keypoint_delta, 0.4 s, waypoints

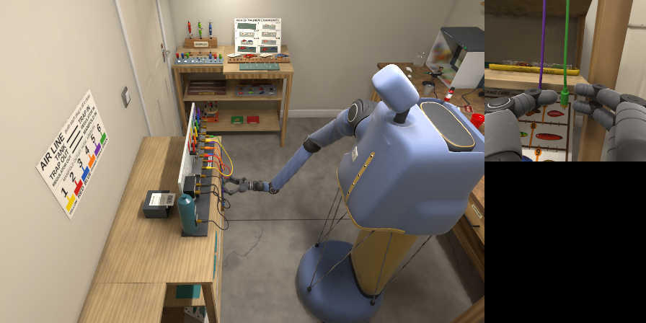R -137 1593 1445, -99 -9 -5, -5 -1 100, 25, tips 0 -24 157, 15 23 160, -15 23 160. Base. Camera 2076, 0 69 73, 100 0 0

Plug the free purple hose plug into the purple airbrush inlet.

R499501500501501496500501507t500494508i500499500m500500500 B501500502
